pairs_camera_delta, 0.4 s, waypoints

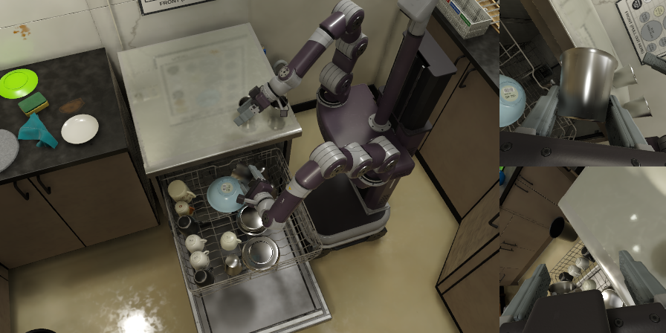R -34 -179 1578, -76 54 37, 9 -47 88, 94. L -7 33 1596, -38 -62 69, 53 -76 -38, 59. Base. Camera 2241, 0 -53 -85

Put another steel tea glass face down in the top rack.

R: position x=+31 y=-39 z=+46 rotation rx=+12.7 ry=+17.2 rz=+13.2 | L: position x=+19 y=+23 z=+14 rotation rx=-0.3 ry=+19.7 rz=-17.5 grip=-10 | base forward=+0 left=+0 turn_left=+0.0
